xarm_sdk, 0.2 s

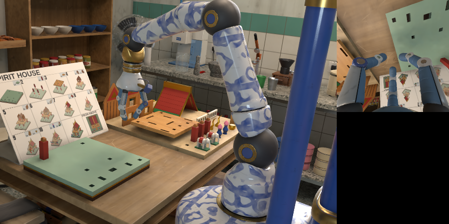R 522 -61 163, 5 0 -100, 71 70 3, 33, tips 0 -25 147, 21 12 146, -21 12 146. Base. Camera -197 866 555, 49 -81 -30, -84 -54 8
arm.set_servo_cartesian([522.3, -61.1, 163.2, 178.1, 2.0, 134.8])
arm.set_gripper_position(196)
arm.move_thumb(0.0, -24.6, 146.8)
arm.move_index(21.3, 11.9, 146.4)
arm.move_middle(-20.9, 12.1, 146.4)
base.move(0.0, 0.0, 0.0)

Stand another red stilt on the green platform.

arm.set_servo_cartesian([496.4, -117.4, 158.6, 179.0, 1.3, 134.8])
arm.set_gripper_position(197)
arm.move_thumb(0.0, -24.7, 146.8)
arm.move_index(20.7, 11.9, 146.3)
arm.move_middle(-21.2, 12.1, 146.4)
